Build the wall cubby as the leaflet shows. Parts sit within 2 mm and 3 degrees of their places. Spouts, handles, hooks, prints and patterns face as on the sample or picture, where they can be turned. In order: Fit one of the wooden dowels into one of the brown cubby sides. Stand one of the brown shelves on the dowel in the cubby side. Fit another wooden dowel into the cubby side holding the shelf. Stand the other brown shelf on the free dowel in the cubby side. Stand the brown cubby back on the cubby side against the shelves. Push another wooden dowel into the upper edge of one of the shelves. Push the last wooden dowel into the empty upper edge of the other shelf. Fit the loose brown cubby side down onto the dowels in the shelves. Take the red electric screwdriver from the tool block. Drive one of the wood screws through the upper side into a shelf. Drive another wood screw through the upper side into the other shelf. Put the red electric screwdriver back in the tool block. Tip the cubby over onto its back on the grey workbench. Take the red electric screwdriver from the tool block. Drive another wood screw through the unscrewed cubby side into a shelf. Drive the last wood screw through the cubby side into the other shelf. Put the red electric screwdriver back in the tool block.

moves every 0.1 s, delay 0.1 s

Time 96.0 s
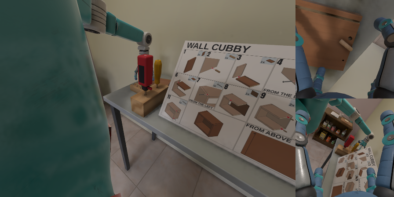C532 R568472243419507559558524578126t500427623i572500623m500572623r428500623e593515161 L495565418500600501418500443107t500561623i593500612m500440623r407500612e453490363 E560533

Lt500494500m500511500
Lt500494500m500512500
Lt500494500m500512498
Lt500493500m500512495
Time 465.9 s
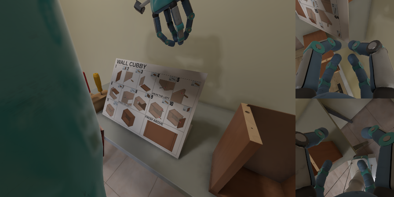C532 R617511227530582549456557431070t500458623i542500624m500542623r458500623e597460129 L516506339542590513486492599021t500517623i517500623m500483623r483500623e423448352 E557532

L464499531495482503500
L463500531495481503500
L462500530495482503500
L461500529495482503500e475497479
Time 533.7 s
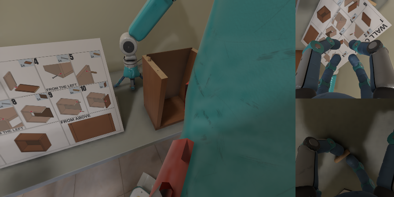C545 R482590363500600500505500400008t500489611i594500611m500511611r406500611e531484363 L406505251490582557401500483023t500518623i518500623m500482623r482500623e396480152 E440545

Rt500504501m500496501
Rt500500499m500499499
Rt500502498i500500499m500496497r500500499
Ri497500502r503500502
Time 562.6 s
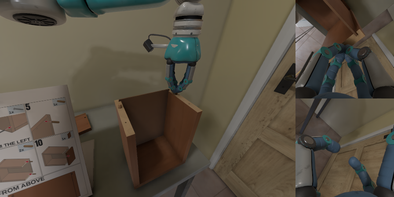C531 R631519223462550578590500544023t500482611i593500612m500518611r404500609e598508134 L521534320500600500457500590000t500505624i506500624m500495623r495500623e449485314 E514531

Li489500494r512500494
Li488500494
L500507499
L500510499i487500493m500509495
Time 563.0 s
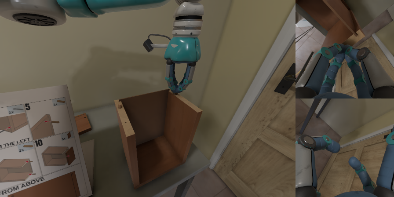C531 R631519223462550578590500544023t500482611i593500612m500518611r404500609e598508134 L521534320500600500457500590000t500505624i507500625m500494623r495500624e449485314 E514531

L499513499t500491495m500508496r511500495
L499514499
L500516499r512500494
hold
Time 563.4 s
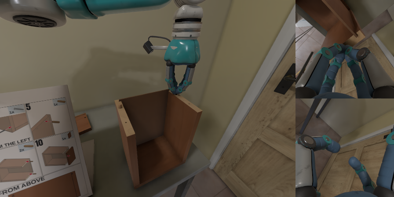C531 R631519223462550578590499544023t500482611i593500612m500518611r404500609e598508135 L521535321500600500456500590000t500505624i507500625m500494623r494500625e449485314 E514531

L499515499
Lt500490495i485500492m500511494r513500492
Lt500489494i484500491m500513493r514500491
Lt500488494i483500490m500514492r516500491
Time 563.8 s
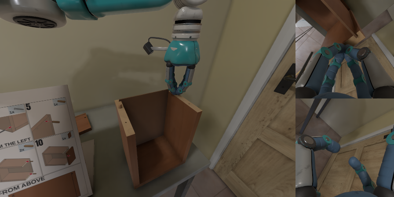C531 R631519223462550578590499544023t500482611i593500612m500518611r404500609e598508135 L521536321500600500457500590000t500505624i507500625m500493623r494500624e449486314 E514531

L499516499t500487493i482500489m500515491r517500490
Lt500487492i481500488m500517490r518500489
L499517499t500486492i479500488r519500488
Lt500485491i478500487m500519489r521500487
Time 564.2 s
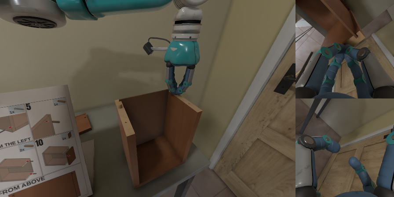C531 R631519223462550578590499544023t500482611i593500612m500518611r404500609e598508135 L521536321500600501457500590000t500505624i507500624m500493623r495500624e449486314 E514531

Lt500484491i477500486m500520488r522500486
Lt500484490i476500484m500521486r523500485
Rt500499501i503500498m500501501 Lt500483489i475500483m500523485r524500484
Rt500490508i498500501m500510508r505500504 Lt500482489i473500482m500524484r525500483
Rt500472514i490500507m500529514r513500510 Lt500481488i472500481m500525483r526500481
Rt500455512i482500511m500541512r520500513 Lt500481487i471500480m500526482r527500480
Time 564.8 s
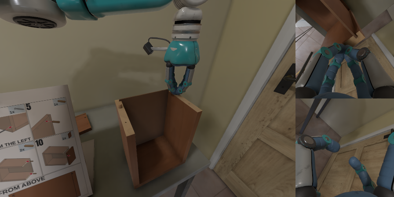C531 R631519223462550578590499544033t500476616i592500612m500523616r406500611e598508135 L521536321500600501457500590000t500504624i507500624m500493623r495500624e449486314 E514531

Rt500460505i482500510m500545504r519500511 Lt500480486i470500478m500527481r528500479
Rt500471498 Lt500479486i469500477m500528480r529500478
L500517498t500479485i469500476m500529479r529500477
Lt500479484i469500474m500529477r530500475
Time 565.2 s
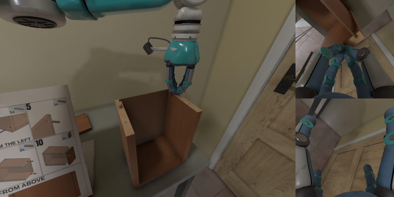C531 R631519223462550578590499544125t500431625i574500622m500569624r426500623e598508135 L521536321500600501457500590000t500504624i507500624m500493623r495500624e449486314 E514531

Lt500479483i468500473m500530476r530500474
R499499506499500500500t500507499i493500500m500494499r507500500 L500512498t500487490i480500486m500519487r519500486
R493497518497499499500t500512500i488500500m500488500r513500500 L500500498t500500499i499500499m500503498r501500499
R486494531495498497500t500511500i488500500m500489500 L499488499t500506501i504500501m500498500r495500501
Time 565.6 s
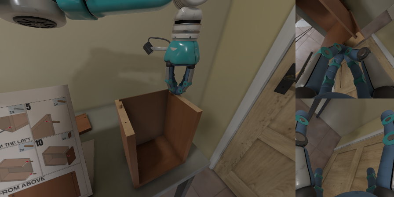C531 R630519224462551577590500544124t500431624i569500623m500569624r431500624e600507135 L521535321500600500457500590000t500502621i506500623m500494622r495500623e449485314 E514531

R480492541493497496500t500509500i489500500m500489500r510500500 L496476504t500509501i507500501m500493502r493500501
R476491546493496495500t500506500i489500500m500489500r511500500 L488469509500499500500t500515500i513500500m500486501r487500500
R475491548493496495500t500505500i489500500m500489500r511500500 L473477517500498500500t500520500i518500499m500480500r481500499
R475491548492497495500t500505500i489500500m500489500r511500500 L462486524500497499500t500524500i523500499m500475500r476500499
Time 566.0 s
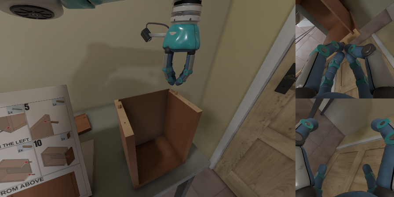C531 R621516242462561570587499549098t500443624i555500623m500555623r445500624e614501143 L517526323499600500456500590015t500514622i515500624m500486623r486500624e444480316 E514531

R475491549492497495500t500506500i489500500m500489500r511500500 L456493527500496500500t500526500i526500499m500472500r473500499
R475491549492496495500t500507500i488500500m500489500r511500500e545460547 L454497525500497500500t500527500i527500500m500471500r472500500e459496503
R475491548492496496500t500508500i488500500m500488500r512500500e542450555 L453502521500497500500t500527500i528500500m500471500r472500500
R476491545493497496500t500509500i488500500m500488500r512500500 L455505518500497500500t500525501i528500500m500471500r472500500
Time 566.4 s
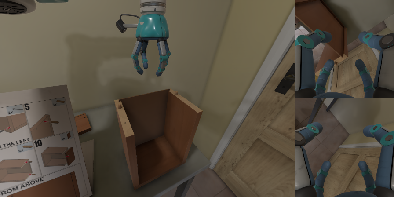C531 R610513263463572559584499554078t500450624i542500623m500542624r457500624e634483163 L498524334500600500451500587077t500545623i544500624m500455624r456500624e425479317 E514531

R480492538494497496500t500508500i495500500m500495500r505500500 L461508513500497500500t500516500i520500499m500482499
R483494532495497497500t500510500i495500500m500495500r505500500 L467509509t500510500
R485494527496498498500t500503499i497500499m500497499r503500499 L469510507500498501500i504500499r497500499
R489494523497499498500t500509497i483500495m500483495r517500495 L466511507t500502500
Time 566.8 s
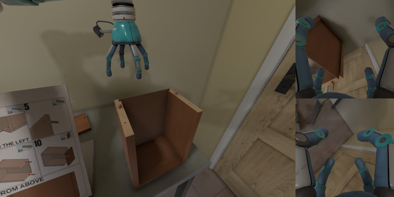C531 R601511279465579550582500557060t500461624i534500623m500534624r465500624e639456185 L481528340500600500448500586120t500566623i567500624m500433623r433500624e412481315 E514531

R491494520497499497500t500505500i499500500m500499500r502500500 L462513506500498500500t500499500
R493496514 L458516505500497500500t500499500
Rt500500501 L456519503500497500500
Rt500501500 L456521500501498500500
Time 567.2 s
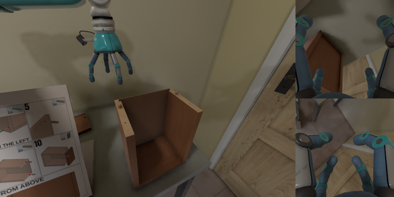C531 R598510286467582546581500558050t500466623i530500623m500530623r470500623e632436197 L465534343500600499445500583121t500567623i567500623m500433623r433500623e398484309 E514531

L454522499501498500500
L453524498500498500500
Rt500501500 L455526497500498500500
L457527495500497500500
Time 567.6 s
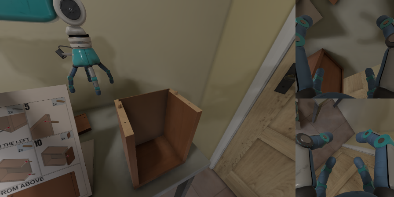C531 R598510286466582547581500558051t500467623i532500623m500532623r468500623e632436197 L442547342500600500442500581121t500567623i567500623m500433623r433500623e384486300 E514531

L457527493e475500479
L457528492500498500500e477500479
L458529492500498500500e480501480
L460530491500498501500
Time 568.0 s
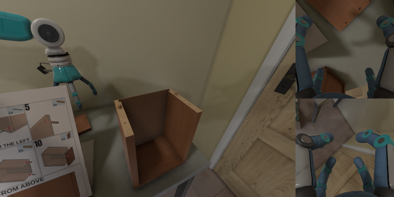C531 R598510286466582547581500558051t500468623i532500623m500532623r468500623e632436197 L426558340500600500439500580121t500567623i567500623m500433623r433500623e373486291 E514531

L462528491500498501500
L468523492500498500500
L474518494
L485510496501499500500
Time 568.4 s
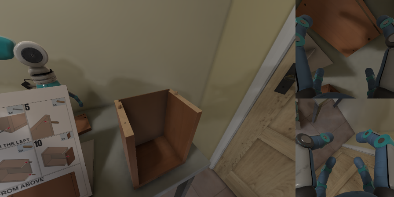C531 R598510286466582547581500558051t500468623i532500623m500532623r468500623e632436197 L411570336500600500437500578121t500567623i567500623m500433623r433500623e368488285 E514531

L495503498
hold
hold
hold
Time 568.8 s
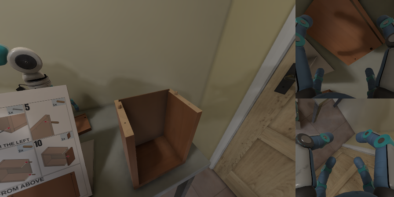C531 R598510286466582547581500558051t500468623i532500623m500532623r468500623e632436197 L408572336500600500437500577121t500567623i567500623m500433623r433500623e367488284 E514531

hold
hold
hold
hold
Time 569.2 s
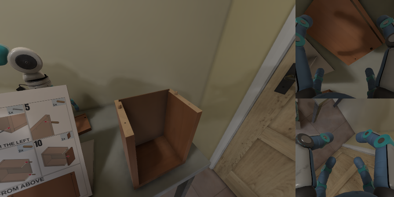C531 R598510286466582547581500558051t500468623i532500623m500532623r468500623e632436197 L409572336500600500437500577121t500567623i567500623m500433623r433500623e367488284 E514531

hold
L501499500e502492505
Le504485509
Le504486508
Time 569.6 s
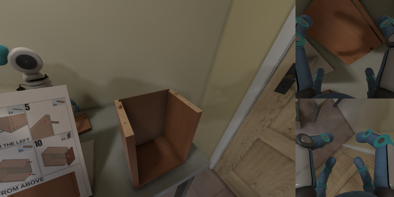C531 R598510286466582547581500558051t500468623i532500623m500532623r468500623e632436197 L409571336500600500437500577121t500567623i567500623m500433623r433500623e368484286 E514531

Le504487507
Le504486507
Le505485508
hold
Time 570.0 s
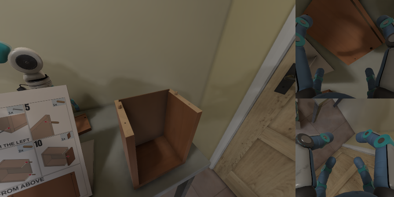C531 R598510286466582547581500558051t500468623i532500623m500532623r468500623e632436197 L409571336500600500437500577121t500567623i567500623m500433623r433500623e370478289 E514531

hold
L499499499
hold
hold
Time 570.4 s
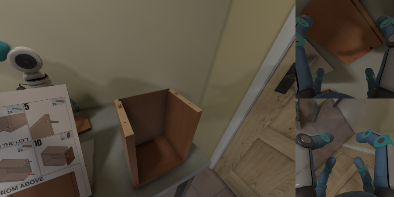C531 R598510286466582547581500558051t500468623i532500623m500532623r468500623e632436197 L409571336500600500437500577121t500567623i567500623m500433623r433500623e370477289 E514531

hold
Li502500499r498500499
Lt500502500i509500497m500498500r491500497
Lt500504500i517500494m500496500r483500493
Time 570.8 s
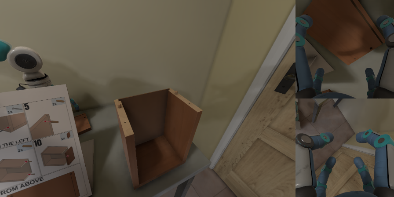C531 R598510286466582547581500558051t500468623i532500623m500532623r468500623e632436197 L409571336500600500437500577121t500567623i568500623m500433623r432500623e370477289 E514531

Lt500505500i524500488m500495500r477500489
Lt500504500i517500490r481500490
Li511500492
Li506500495r494500495
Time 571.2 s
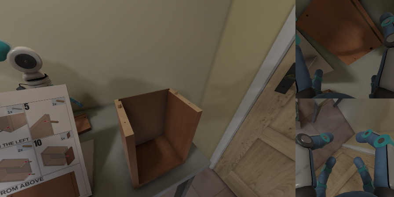C531 R598510286466582547581500558051t500468623i532500623m500532623r468500623e632436197 L409571336500600500437500577126t500573623i591500612m500427623r408500612e370477289 E514531

Li503500498r496500497
Lt500504498i502500499m500498499
Lt500510495i505500496m500490495r496500496
hold
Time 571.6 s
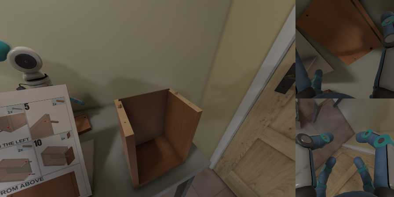C531 R598510286466582547581500558051t500468623i532500623m500532623r468500623e632436197 L409571336500600500437500577126t500575622i595500610m500427622r404500608e370477289 E514531

Li503500497m500492496r497500497
Lr495500495
Lt500501499
Lr497500497
